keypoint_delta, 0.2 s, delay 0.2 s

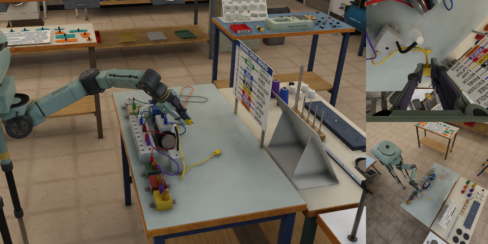R 14 847 1548, 55 81 23, 38 -48 79, 18. Base. Camera 1060, 1 49 87, 100 -1 0

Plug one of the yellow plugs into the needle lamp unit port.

R500500500503495508496504492 B500500500
